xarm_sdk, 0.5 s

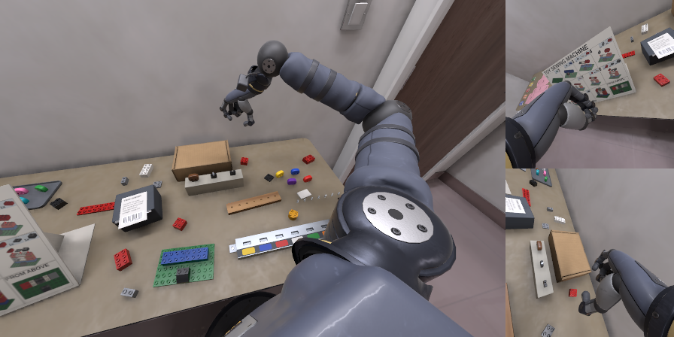R 517 -354 249, 0 0 -100, 96 29 0, 30, tips 16 15 109, 16 77 108, 6 43 75, -10 40 66, -21 39 60. L 397 359 266, 0 0 -100, -100 0 0, 0, tips 15 -41 124, 23 -50 125, 6 -49 125, -10 -41 60, -22 -40 55. Base. Head -42 46. Camera 110 -54 550, 52 -47 -72, -67 -74 0
right.set_servo_cartesian([516.7, -353.5, 248.6, -179.9, -0.1, 106.6])
right.set_gripper_position(267)
right.move_thumb(15.8, 15.1, 109.0)
right.move_index(15.9, 77.2, 107.8)
right.move_middle(6.1, 43.3, 74.7)
right.move_ring(-9.8, 40.0, 66.1)
right.move_little(-21.3, 39.2, 60.0)
left.set_servo_cartesian([396.9, 359.4, 265.9, -179.9, 0.0, -89.9])
left.set_gripper_position(0)
left.move_thumb(15.0, -41.2, 123.5)
left.move_index(23.4, -50.0, 125.2)
left.move_middle(5.9, -49.5, 124.6)
left.move_ring(-9.8, -41.1, 60.2)
left.move_little(-21.6, -40.3, 54.8)
base.move(0.0, 0.0, 0.0)
head.move(-42.1, 45.8)

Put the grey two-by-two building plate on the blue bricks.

right.set_servo_cartesian([598.6, -273.5, 206.2, -179.7, -0.1, 118.8])
right.set_gripper_position(213)
right.move_thumb(16.5, 17.7, 106.1)
right.move_index(16.1, 75.9, 107.1)
right.move_ring(-9.7, 40.2, 66.0)
right.move_little(-21.3, 39.3, 59.7)
left.move_thumb(15.1, -43.5, 122.7)
left.move_index(23.4, -48.7, 125.0)
left.move_middle(6.1, -48.5, 124.0)
left.move_ring(-9.9, -41.1, 59.5)
left.move_little(-20.7, -40.2, 54.2)
base.move(-0.1, 0.0, 0.0)
